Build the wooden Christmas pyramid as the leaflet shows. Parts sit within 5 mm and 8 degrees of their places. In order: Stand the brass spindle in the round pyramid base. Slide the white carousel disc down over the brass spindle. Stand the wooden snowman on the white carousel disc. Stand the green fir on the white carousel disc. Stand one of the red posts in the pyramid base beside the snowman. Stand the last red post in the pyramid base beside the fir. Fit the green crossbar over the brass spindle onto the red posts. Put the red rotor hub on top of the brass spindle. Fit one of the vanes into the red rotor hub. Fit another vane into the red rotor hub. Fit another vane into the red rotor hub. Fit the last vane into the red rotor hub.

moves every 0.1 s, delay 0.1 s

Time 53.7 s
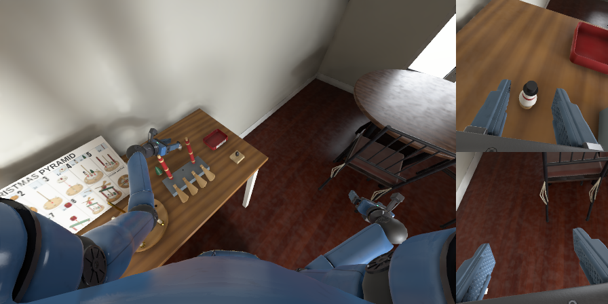C554 R653679317538564566587500450094e560653242 L431686400545556570584500445050e436643286 E503554

L500500500
hold
hold
L503511505
L506523510
L507526511
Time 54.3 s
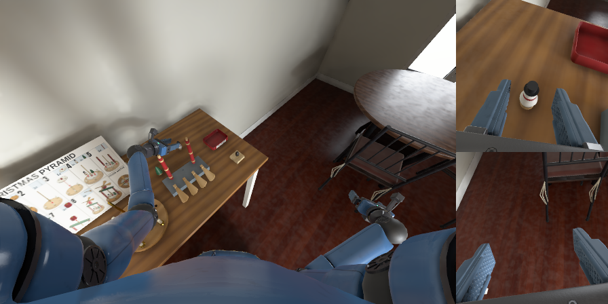C554 R653679317538564566587500450094e560653242 L432688401546556569584500445050e435642287 E503554

L507524510
L505519508
L504513505
L502507502
hold
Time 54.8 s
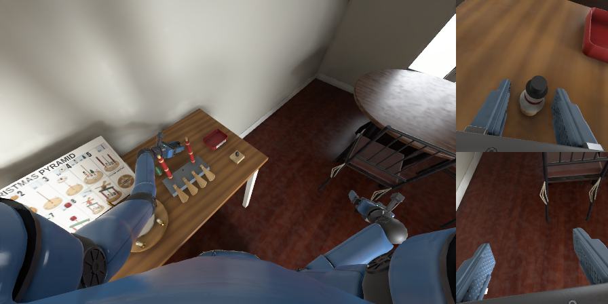C554 R653679317538565566587500450094e560653242 L435700406546556569584500445050e434637295 E503554

hold
L500499500500500500460
L500500500500500500460
L500500500500500500460
L500499500500500500460
